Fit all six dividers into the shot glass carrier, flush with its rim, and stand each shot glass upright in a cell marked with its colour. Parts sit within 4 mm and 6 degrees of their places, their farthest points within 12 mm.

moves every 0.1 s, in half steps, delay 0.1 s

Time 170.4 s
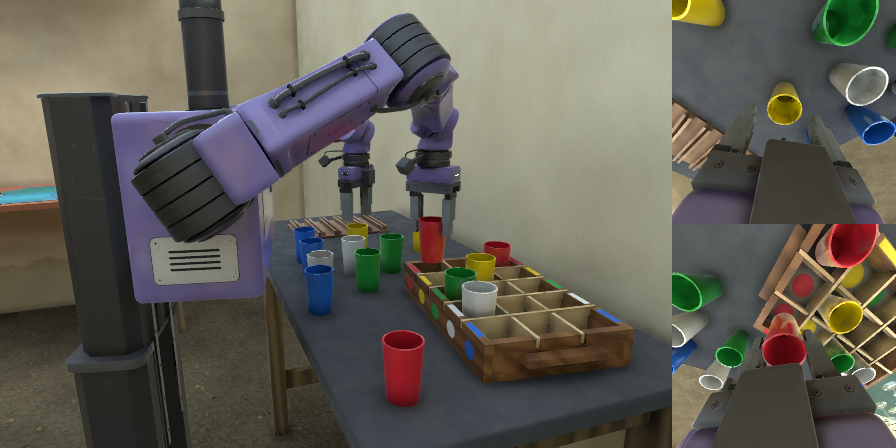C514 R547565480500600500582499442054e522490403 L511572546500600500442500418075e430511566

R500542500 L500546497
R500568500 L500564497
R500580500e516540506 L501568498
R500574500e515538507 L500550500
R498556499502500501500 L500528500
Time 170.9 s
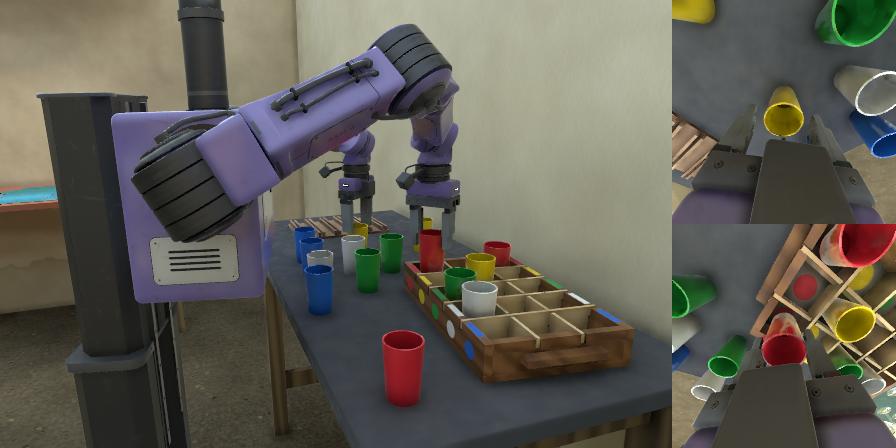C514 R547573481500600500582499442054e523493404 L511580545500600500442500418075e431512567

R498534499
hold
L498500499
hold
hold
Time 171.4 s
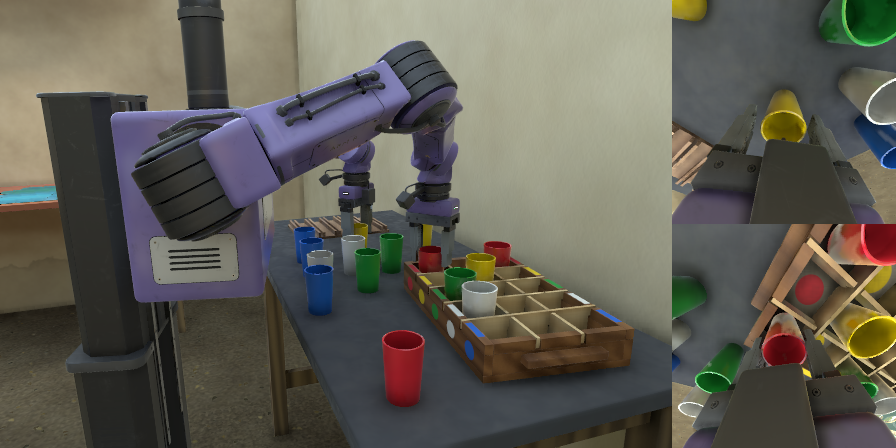C514 R547581480500600500582500442054e524497405 L511584545500600500442500418075e432512567

R500502500500500500520 L500500500502500501476
hold
hold
hold
R498494499 L501496498
R500474500 L502478494
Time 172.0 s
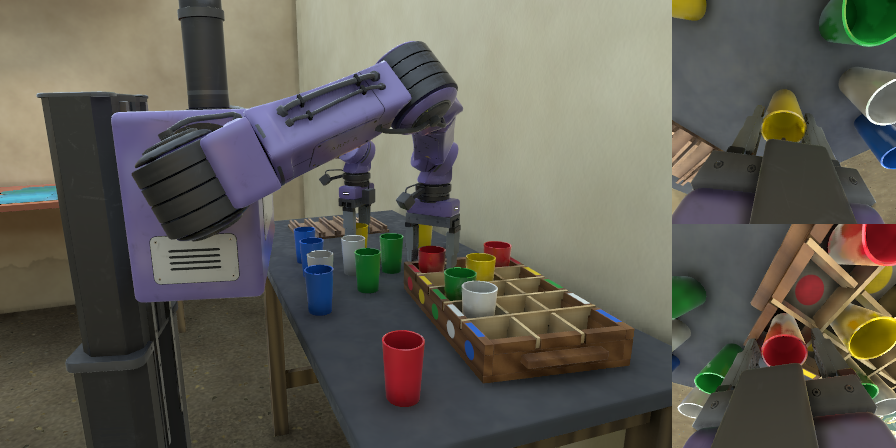C514 R547581481500600500582500442074e524497405 L511584545500600500442500418055e432512567

R500446497 L507452485
R498412485 L518420468
R495394464 L528398450
R489412427e496436422 L537386434
R485446392e501442392 L543388423
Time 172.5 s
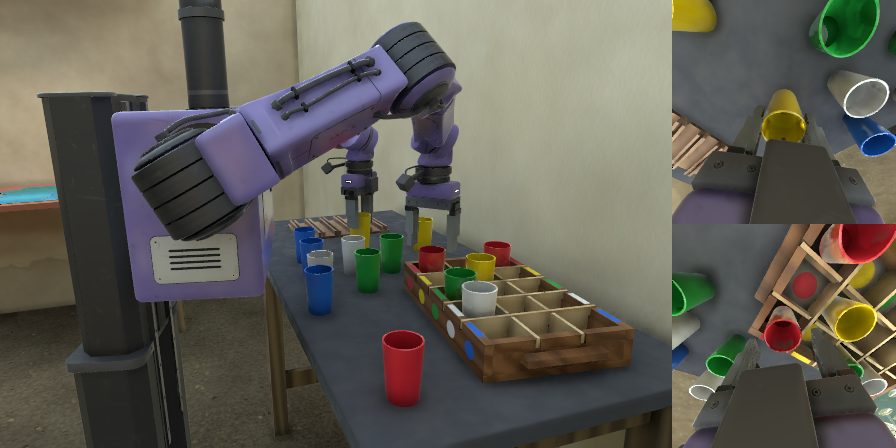C514 R547570479500600500582500442074e523491401 L514574542500600501442500418055e434513568

R481480367499500502500e504452374 L552406407
R480500353e499460364 L561430394
R477510347e492470363 L567458381e658550495
R475516346e485478362 L568480373e664542479
R475516346e478488361 L567492368e661530465
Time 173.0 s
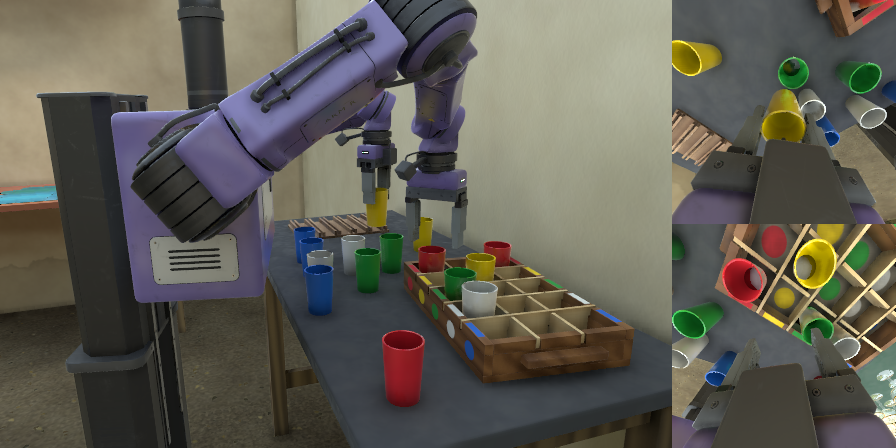C514 R543564455500600500581500442074e523481378 L524557524499600501442500418055e457521570

R475516346e470494360 L564496365e655522450
R475518346e462504361 L563498364e647514437
R474518350e454510364 L561500362e638508427
R477516368e452516381 L559502363498498499500e628504417
R481512394e456518404 L557502361e618500410
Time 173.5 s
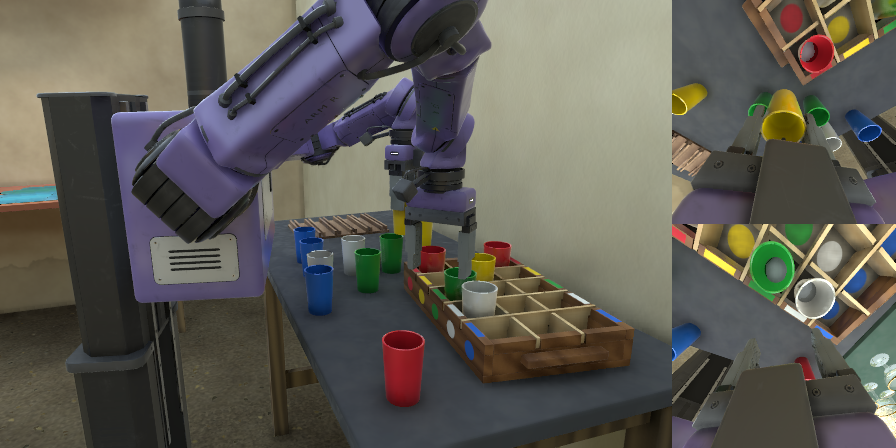C514 R539567425500600500581500442074e517480350 L537556498499600501442500418055e488526560

R488508431 L554502362e608498403
R492506464 L552502365e599496395
R496504486 L544502382e579496407
L535502405e558500421
L521502439
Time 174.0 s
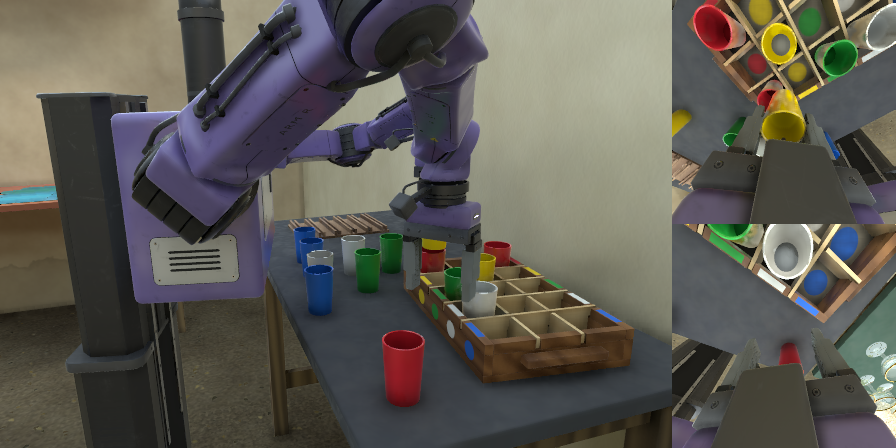C514 R537569411500600500582500442074e511482338 L547556471499600501443500418055e510525542

L510500467
hold
hold
hold
hold
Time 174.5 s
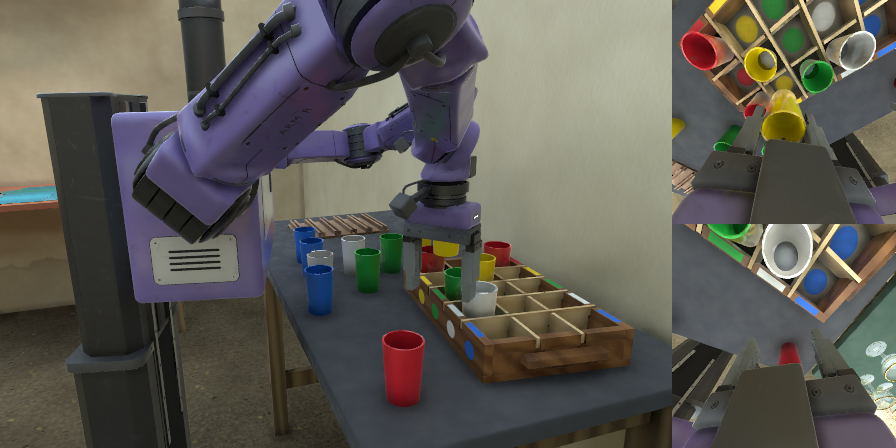C514 R537569411500600500582500442074e511482338 L550556463500600500443500418055e514525535

hold
hold
L500500503
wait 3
L500518500
L500540500
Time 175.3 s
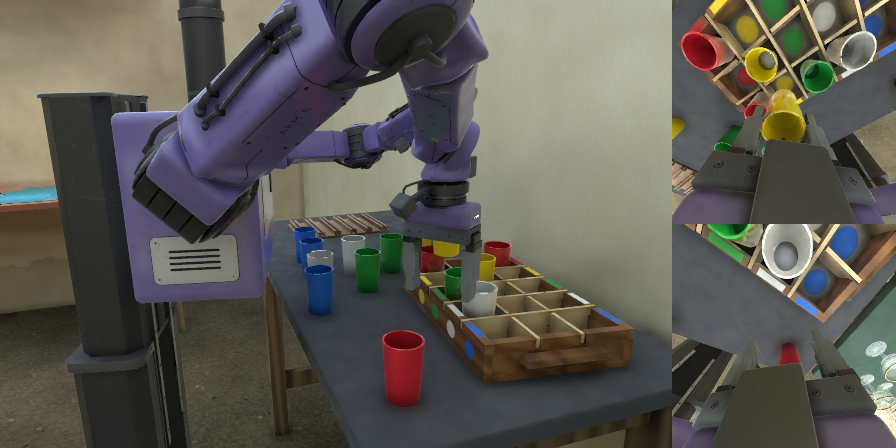C514 R537569411500600500582500442074e511482338 L550556463500600500443500418055e514525535

L500572500e492556503
L500594500e487574502
L500606500e484582500
L500602500e483576498
L500580500e484558500
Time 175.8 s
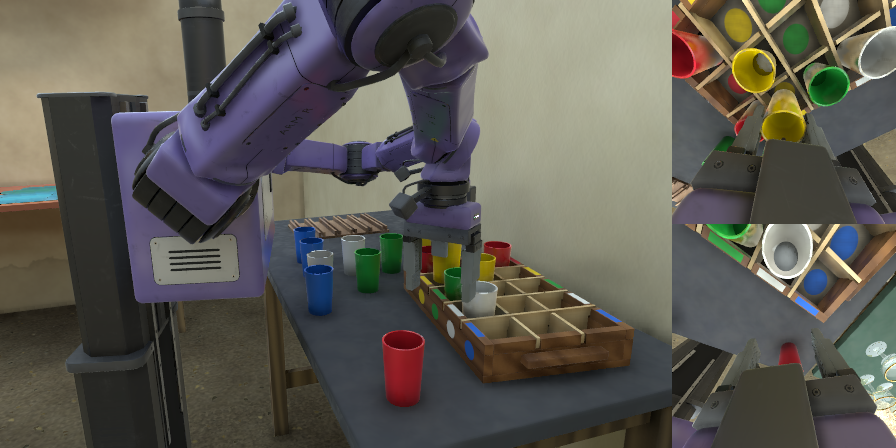C514 R537569411500600500582500442074e511482338 L550572463499600500443500418055e513535535

L499556502e487540499
L498530499
hold
hold
L500502500
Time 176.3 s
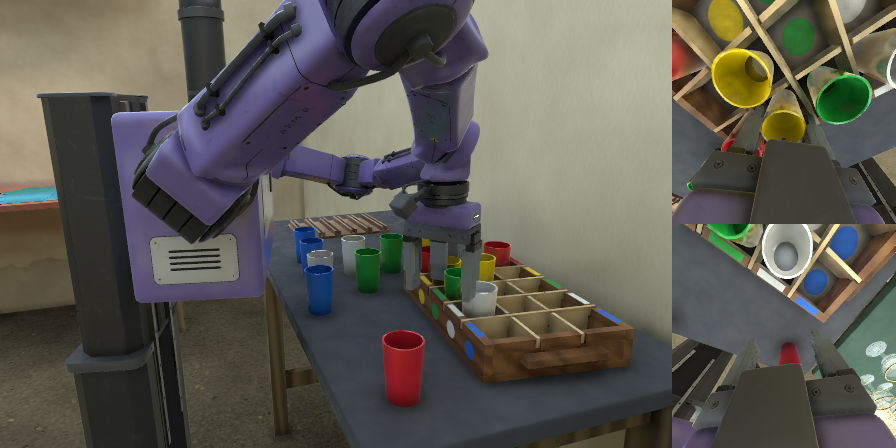C514 R537569411500600500582500442074e511482338 L550581463500600500443500418055e510543535

hold
hold
L500502500500500500520
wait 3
L500494500
L500474500
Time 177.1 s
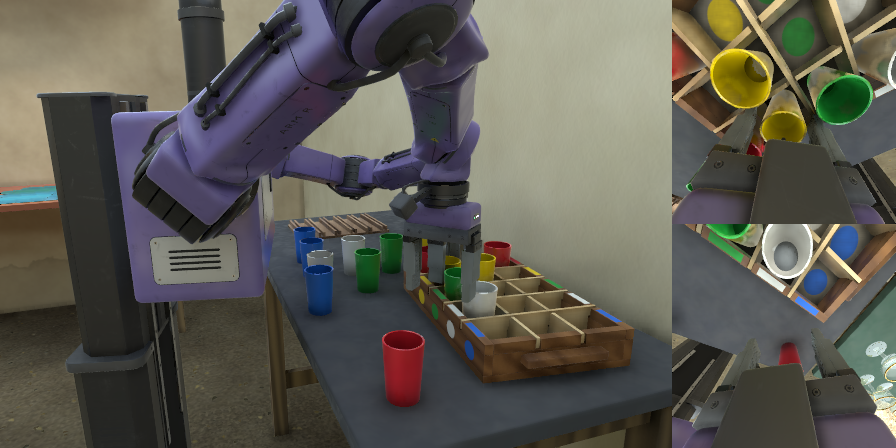C514 R537569411500600500582500442074e511482338 L550581463500600500443500418075e510543535

L500454500
Re506520490 L499456502
Re513538479 L499470502
Re518554473
R500500500e519558475 L500494500
